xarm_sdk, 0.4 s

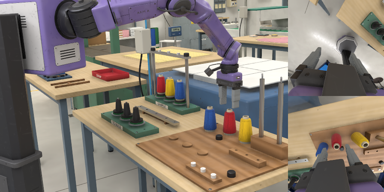R 534 -508 126, -1 0 -100, -42 -91 0, 60. L 361 329 364, 0 0 -100, 0 -100 0, 94. Base. Camera -784 -1088 534, 77 58 -25, 59 -81 -6
right.set_servo_cartesian([534.4, -507.7, 126.3, -180.0, 0.5, -25.0])
right.set_gripper_position(545)
left.set_servo_cartesian([360.6, 329.4, 363.7, -180.0, -0.1, 0.0])
left.set_gripper_position(850)
base.move(0.0, 0.0, 0.0)

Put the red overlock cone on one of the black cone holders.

right.set_servo_cartesian([534.0, -509.3, 112.9, -180.0, 0.3, -25.0])
left.set_servo_cartesian([360.3, 329.7, 363.6, -180.0, 0.0, 0.0])
base.move(-0.2, 0.0, 0.0)
